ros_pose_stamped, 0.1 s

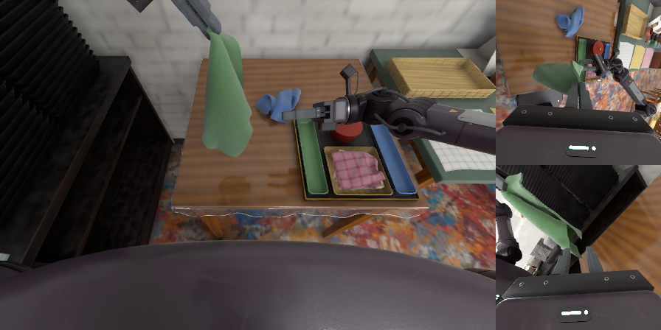R 471 -98 889, 0 99 -13, 69 -10 -71, 31. L 454 56 1096, 13 -53 -84, -4 -85 53, 3. Base. Head 0 60. Camera 121 -1 1250, 50 0 -87, 0 -100 0
right_pose: {position: {x: 0.4705, y: -0.0983, z: 0.8887}, orientation: {x: -0.699, y: -0.281, z: -0.247, w: 0.610}}
right_gripper: {position: 0.0305}
left_pose: {position: {x: 0.4537, y: 0.0562, z: 1.0956}, orientation: {x: 0.959, y: -0.003, z: 0.066, w: 0.274}}
left_gripper: {position: 0.0030}
base: {forward: 0.0000, left: 0.0000, turn_left: 0.000}
head: {pan: 0.000, tilt: 1.046}

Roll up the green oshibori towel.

right_pose: {position: {x: 0.4715, y: -0.0908, z: 0.8878}, orientation: {x: -0.672, y: -0.333, z: -0.297, w: 0.591}}
left_pose: {position: {x: 0.4535, y: 0.0560, z: 1.0958}, orientation: {x: 0.959, y: -0.003, z: 0.067, w: 0.274}}
left_gripper: {position: 0.0039}
base: {forward: 0.0000, left: -0.0001, turn_left: 0.000}
